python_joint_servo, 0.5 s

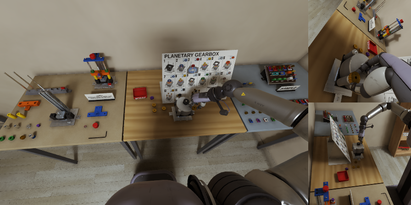R joints 117 78 45 107 122 45 124, 435 -236 124, -1 -1 -100, 41 91 -1, 9, tips 9 24 104, 13 55 105, 6 38 52, -8 36 47. Torso joints 809. Base. Camera 122 -7 669, 55 -4 -83, -7 -100 0
arm.servo_j([2.039, 1.357, 0.786, 1.869, 2.123, 0.793, 2.157])
arm.gripper.move(0.009)
arm.move_thumb(0.009, 0.024, 0.104)
arm.move_index(0.013, 0.055, 0.105)
arm.move_middle(0.006, 0.038, 0.052)
arm.move_ring(-0.008, 0.036, 0.047)
torso.move(0.809)
base.move(0.000, 0.000, 0.000)

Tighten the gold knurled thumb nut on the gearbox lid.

arm.servo_j([2.083, 1.407, 0.750, 1.938, 1.992, 0.719, 2.368])
arm.gripper.move(0.000)
arm.move_thumb(0.013, 0.029, 0.103)
arm.move_index(0.014, 0.050, 0.104)
arm.move_middle(0.006, 0.037, 0.052)
